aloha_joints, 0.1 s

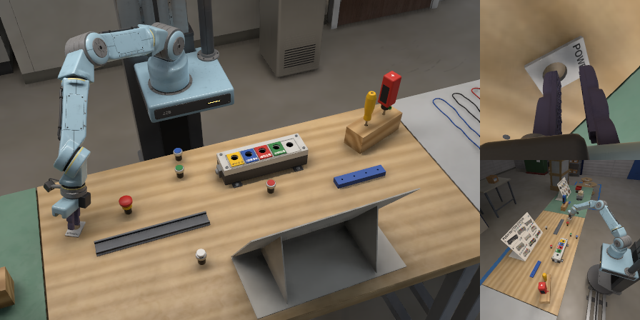R joints 49 60 29 69 -51 45 -77, 647 -412 24, 30 -21 -93, 77 -53 36, 16. Torso joints 508. Base. Camera 1671 -256 1170, -67 22 -70, 33 95 -2
[0.856, 1.045, 0.501, 1.197, -0.893, 0.784, -1.351, 0.23, 0.508, 0.000, 0.000, 0.000]

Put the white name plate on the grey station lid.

[0.860, 1.045, 0.528, 1.119, -0.878, 0.967, -1.514, 0.23, 0.508, 0.000, 0.000, 0.000]
